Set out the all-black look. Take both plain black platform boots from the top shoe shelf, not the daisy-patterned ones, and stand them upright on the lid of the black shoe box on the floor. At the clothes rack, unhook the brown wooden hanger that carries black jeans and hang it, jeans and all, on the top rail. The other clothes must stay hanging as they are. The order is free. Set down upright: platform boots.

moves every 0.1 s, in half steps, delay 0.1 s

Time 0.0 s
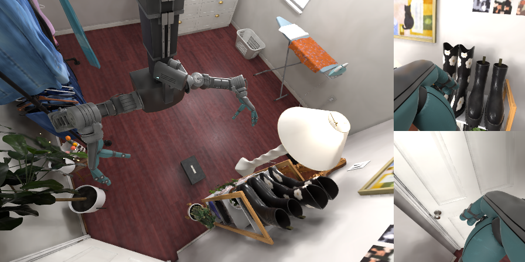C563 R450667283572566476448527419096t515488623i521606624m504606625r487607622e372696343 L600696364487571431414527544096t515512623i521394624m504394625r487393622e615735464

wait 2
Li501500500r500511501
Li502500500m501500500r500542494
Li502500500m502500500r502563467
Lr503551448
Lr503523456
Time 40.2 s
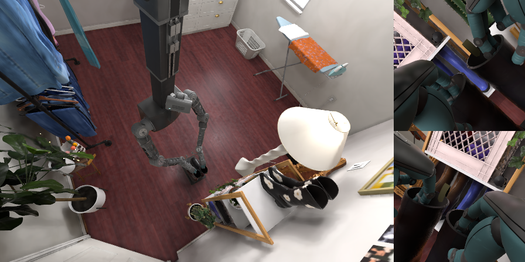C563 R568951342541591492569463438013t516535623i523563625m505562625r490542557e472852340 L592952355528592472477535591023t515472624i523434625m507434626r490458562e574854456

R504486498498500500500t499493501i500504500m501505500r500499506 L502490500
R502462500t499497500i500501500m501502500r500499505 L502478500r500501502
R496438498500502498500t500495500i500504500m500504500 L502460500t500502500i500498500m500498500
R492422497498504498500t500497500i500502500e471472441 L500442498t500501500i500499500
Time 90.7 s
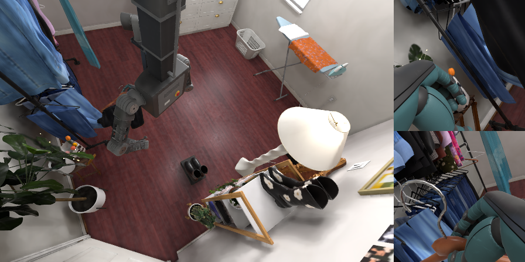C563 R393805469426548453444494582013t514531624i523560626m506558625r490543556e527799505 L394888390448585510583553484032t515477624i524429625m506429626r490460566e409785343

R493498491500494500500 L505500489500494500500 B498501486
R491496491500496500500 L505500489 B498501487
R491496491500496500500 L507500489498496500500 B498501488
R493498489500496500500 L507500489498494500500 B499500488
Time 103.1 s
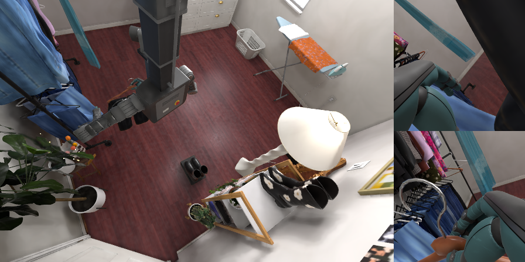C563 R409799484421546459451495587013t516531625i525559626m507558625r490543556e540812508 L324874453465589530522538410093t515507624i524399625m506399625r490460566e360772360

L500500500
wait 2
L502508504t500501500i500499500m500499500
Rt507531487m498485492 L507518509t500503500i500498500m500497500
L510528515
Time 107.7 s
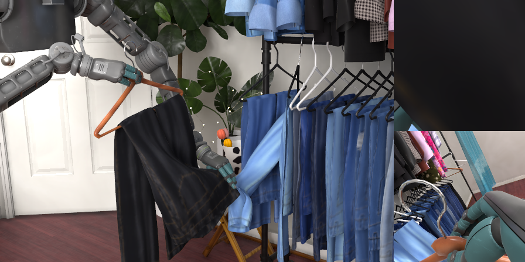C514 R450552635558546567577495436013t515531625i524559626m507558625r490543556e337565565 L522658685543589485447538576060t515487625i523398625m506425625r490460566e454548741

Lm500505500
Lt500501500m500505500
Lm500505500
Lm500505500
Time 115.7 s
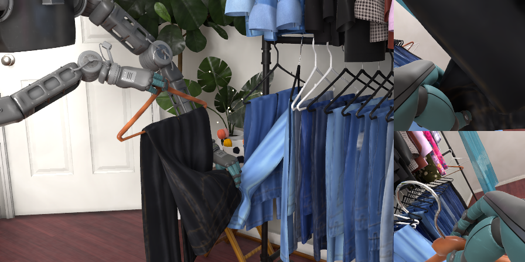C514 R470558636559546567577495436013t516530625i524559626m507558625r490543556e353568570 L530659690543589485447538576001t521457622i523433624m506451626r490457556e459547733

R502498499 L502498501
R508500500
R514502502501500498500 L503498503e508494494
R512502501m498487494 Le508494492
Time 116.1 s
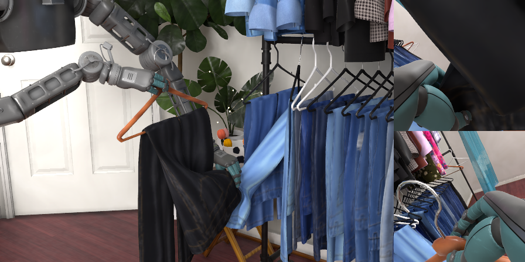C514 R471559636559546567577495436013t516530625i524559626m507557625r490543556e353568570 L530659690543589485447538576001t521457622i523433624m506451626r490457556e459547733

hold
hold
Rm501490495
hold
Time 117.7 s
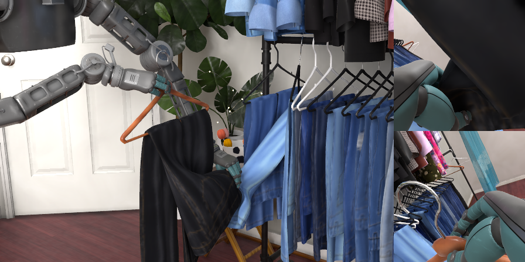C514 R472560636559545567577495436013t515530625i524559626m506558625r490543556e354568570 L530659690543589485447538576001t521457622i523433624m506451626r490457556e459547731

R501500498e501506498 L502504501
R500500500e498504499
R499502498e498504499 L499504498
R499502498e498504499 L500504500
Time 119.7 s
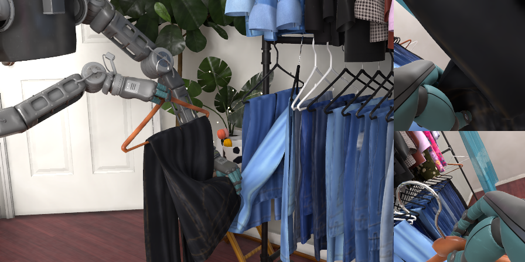C514 R472566636559545567577495436013t515530625i524559626m506558625r490543556e354575570 L530666691543589485447538576001t522457622i523433624m506451626r490457556e460553732

R500508500e500510500 L500508500
R501506498e500510500 L500508500
R501506498e500510500 L501508498
R501506498e500508500 L501508498
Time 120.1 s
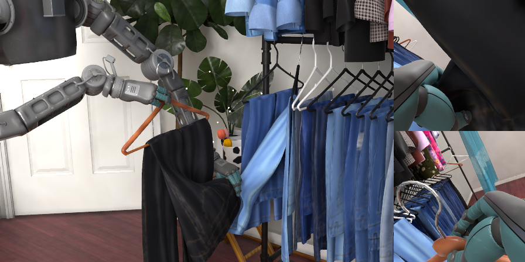C514 R472568636559545567577495436013t515530625i524559626m506558625r490543556e354577570 L530667691543589485447538576000t522457622i523433624m506451626r490457556e460555732

R499506498e498508499 L501510498
R499506498e498510499 L500510500
R499508498e500510500 L498510499
R500508500e500510500 L500510500
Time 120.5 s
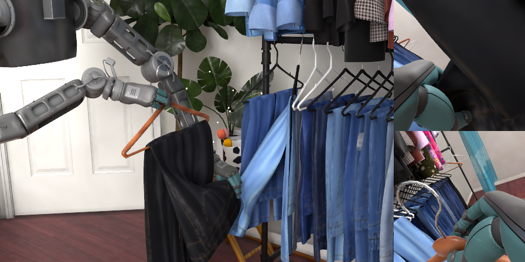C514 R472570636559545567577495436013t515530625i524559626m506558625r490543556e354579570 L530669691543589485447538576000t522457622i523433624m506451626r490457556e460557732

R500506500e500510500 L501510498
R501506498e500510500 L499512498
R499508498t505532487m499489495e500512500 L499512498
R499508498e498512499 L501512498
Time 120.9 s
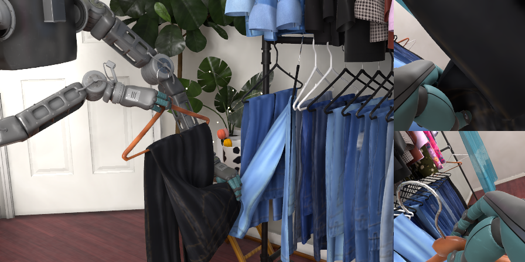C514 R472572636559545567577495436013t515530625i524559626m506558625r490543556e354581570 L530672691543589485447538576000t522457622i523433624m506451626r490457556e460559732

R499508498e498510499 L500510500
R501506498e500510500 L500510500
R501508498e500512500 L499512498
R498508499e500512500 L499512498
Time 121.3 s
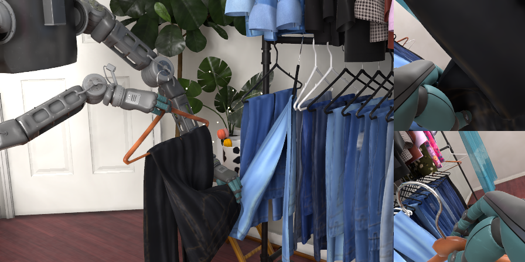C514 R472575636559545567577495436013t514531625i524560626m505558625r490543556e354583570 L530674691543589485447538576000t522457622i523433624m506451626r490457556e460561732

R498508499e498510499 L499510498
R499508498e498510499 L500510500e500512500
R501510498e498512499 L501512498e500512500
R499510498e500512500 L499514498e500514500
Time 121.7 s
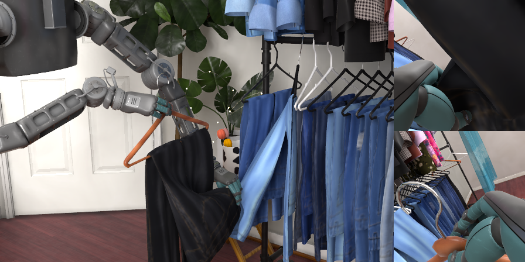C514 R472577636559545567577495436013t514531625i524560626m505558625r490543556e354585570 L530676691543589485447538576000t522457622i523433624m506451626r490457556e460563732

R499508498e500512500 L499512498e500512500
R499508498e500510500 L498512499e500512500
R499508498e500510500 L498512499e498512499
R498508499e500512500 L499512498e498512499
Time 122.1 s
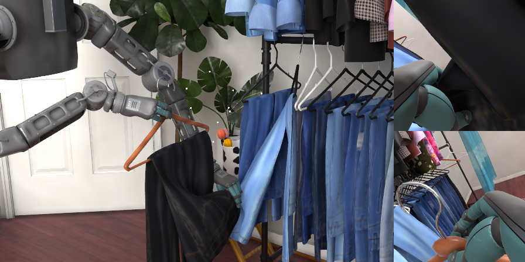C514 R472580636559545567577495436013t514531625i524559626m505558625r490543556e354588570 L530679691543589485448538576000t522458622i523433624m506451626r490457556e460566732

R499508498e500512500 L499512498e500512500
R499508498e500512500 L499514498e500512500
R499508498e500512500 L498514499e498514499
R499508498e500510500 L499514498e498512499
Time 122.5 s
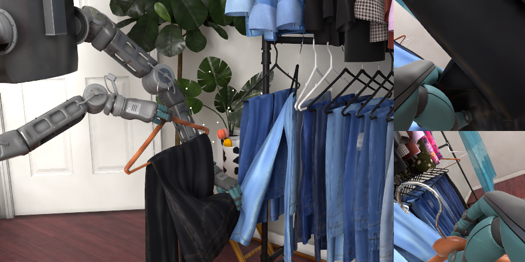C514 R472582636559545567577495436013t514531625i524559626m505558625r490543556e354590570 L531681691543589485448538576001t522458622i523433624m506451626r490457556e460568732

R499510498e500510500 L497512497e498512499
R499510498e500510500 L497514497e499512498
R499508498e499512502 L496514499e499512498
R498508499e499512502 L497514497e498514499
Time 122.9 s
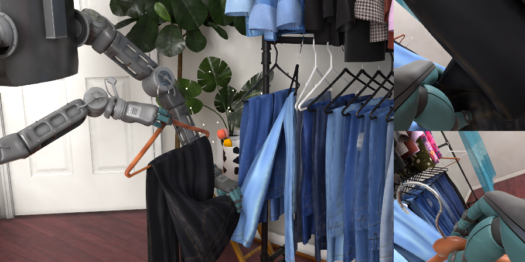C514 R472584636559545567577495436013t514531625i524559626m505558625r490543556e354593570 L531683691543589485447538576001t522458622i523433624m506451626r490457556e460571732

R498508499e500512500 L497514497e498514499
R499508498e500512500 L497514497e499514498
R497508497e498510499 L495514497e499512498
R497508497e498510499 L495516497e499512498
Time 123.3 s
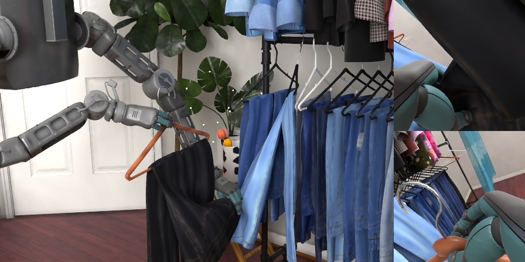C514 R473587636559545567577495436013t514531625i524559626m505558625r490543556e354595570 L531685691543589485448538576001t522458622i523432624m506451626r490457556e460573732

R497510497e500512500 L495516497e499514498
R499508498e500510500 L495516497e498514499
R499508498e500510500 L495514497e498512499
R497508497e500510500 L493516496e499512498
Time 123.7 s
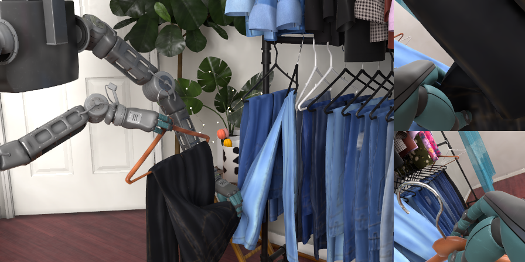C514 R473589636559545567577495436013t514531625i524559626m505558625r490543556e354598570 L531688691543589485448538576001t522458622i523432624m506451626r490457556e460575732

R497508497e498510499 L493516496500500500500e499514498
R497506497e500510500 L493516496e497514497
R497506497e500510500 L493516496e497514497
R497508497e500510500 L491516496e497514497
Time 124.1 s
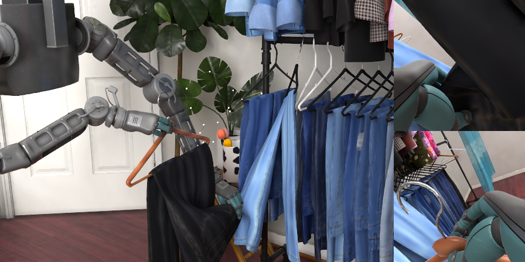C514 R473591636559545567577495436013t514531625i524559626m505558625r490543556e354600570 L531690691543589485448538576001t522458622i523432624m506451626r490457556e460577733

R497508497e498508499 L491516496e497514497
R497508497i497482492e500508500 L491518496e497514497
R495506497e500510500 L489518495e497514497
R497498497 L497502497500500500500
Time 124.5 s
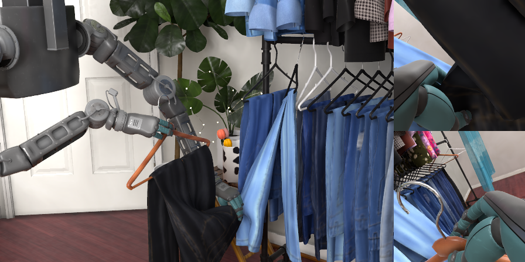C514 R473593636559545567577495436013t514531625i524559626m505558625r490543556e354602570 L532691691544589486448538576001t522457621i523432624m507450626r490457556e460579733

hold
hold
hold
hold
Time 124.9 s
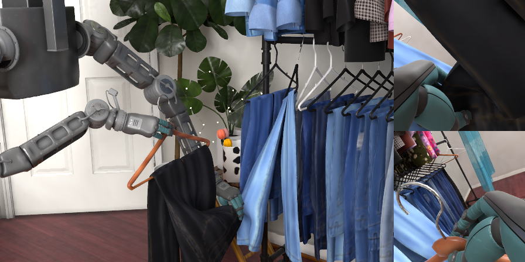C514 R473593636559545567577495436013t514531625i524559626m505558625r490543556e354602570 L532690691544589486448538577001t522457621i523432624m507450626r490457556e461579734

hold
hold
hold
hold
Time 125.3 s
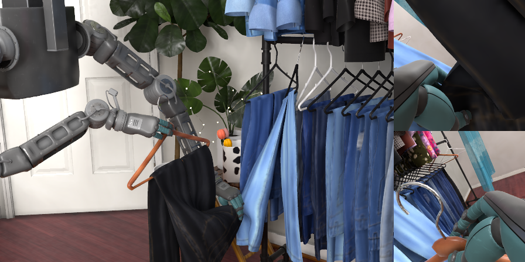C514 R473593636559545567577495436013t514531625i524559626m505558625r490543556e354602570 L532690691544589485448538577001t522457621i523432624m507450626r490457556e461579734

hold
L492506498
hold
hold
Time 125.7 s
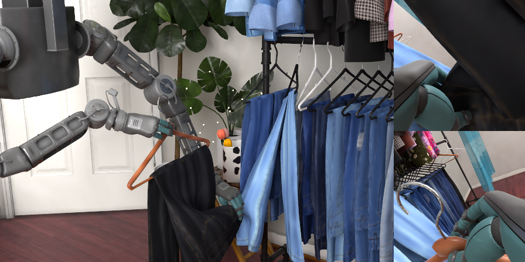C514 R473593636559545567577495436013t514531625i524559626m505558625r490543556e354602570 L532690691544589486448538577001t522457621i523432624m507450626r490457556e461579734

hold
hold
hold
hold
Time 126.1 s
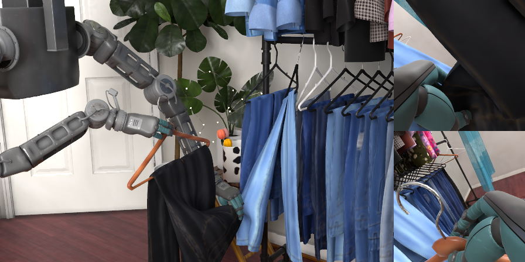C514 R473593636559545567577495436013t514531625i524559626m505558625r490543556e354602570 L532690691544589486448538577001t522457621i523432624m507450626r490457556e461579734

hold
hold
hold
hold
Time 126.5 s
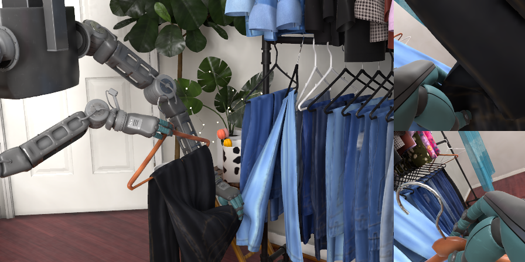C514 R473593636559545567577495436013t514531625i524559626m505558625r490543556e354602570 L532690691544589486448538577001t522457621i523432624m507450626r490457556e461579734

Rt507532487i496481492
hold
hold
hold
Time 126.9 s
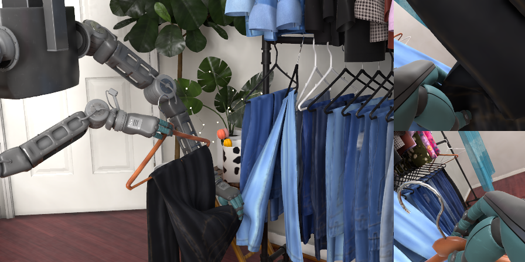C514 R473593636559545567577495436013t514531625i523560626m505558625r490543556e354602570 L532690691544589486448538577001t522457621i523432624m507450626r490457556e461579734

hold
hold
hold
hold
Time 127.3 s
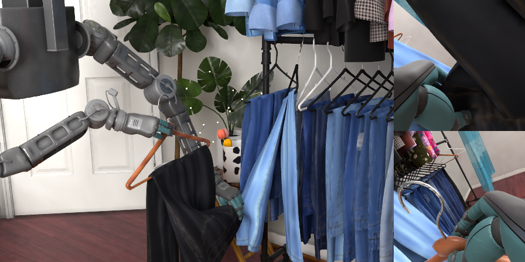C514 R473593636559545567577495436013t514531625i522560626m505558625r490543556e354602570 L532690691544589486448538577001t522457621i523432624m507450626r490457556e461579734

hold
hold
hold
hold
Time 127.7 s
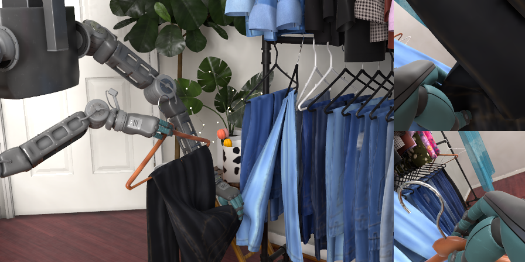C514 R473593636559545567577495436013t514531625i522560626m505558625r490543556e354602570 L532690691544589486448538577001t522457621i523432624m507450626r490457556e461579734

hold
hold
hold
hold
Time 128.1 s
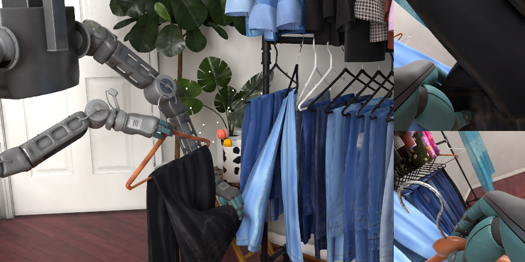C514 R473593636559545567577495436013t514531625i522560626m505558625r490543556e354602570 L532690691544589486448538577001t522457621i523432624m507450626r490457556e461579734

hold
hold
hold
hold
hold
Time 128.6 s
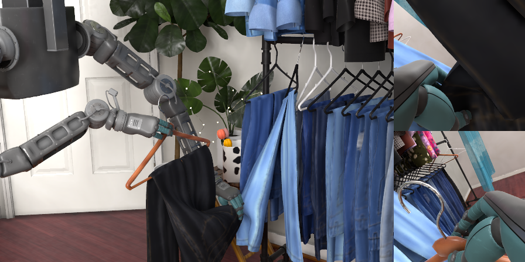C514 R473593636559545567577495436013t514531625i522560626m505558625r490543556e354602570 L532690691544589486448538577001t522457621i523432624m507450626r490457556e461579734

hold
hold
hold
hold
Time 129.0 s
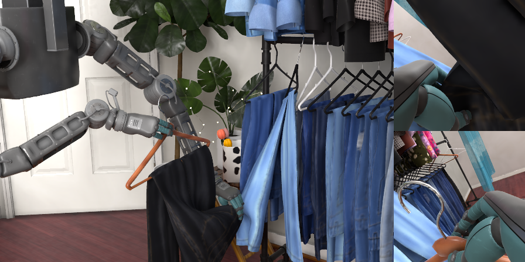C514 R473593636559545567577495436013t514531625i522560626m505558625r490543556e354602570 L532690691544589486448538577001t522457621i523432624m507451626r490457556e461579734

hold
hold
L492510498
L490512497502500501500
L489514495502502501500
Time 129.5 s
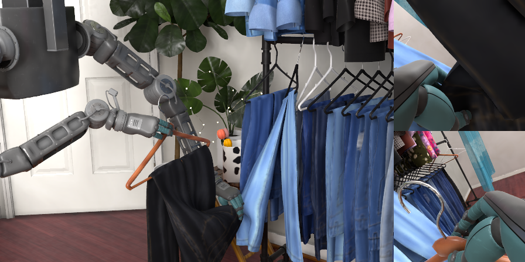C514 R473593636559545567577495436013t514531625i522560626m505558625r490543556e354602570 L532691691544589485448538576001t522457621i523432624m507450626r490457556e461579734

L489514495e490510483
L487516494e490512483
L485516494502502501500e491512487
L486516492e492512490
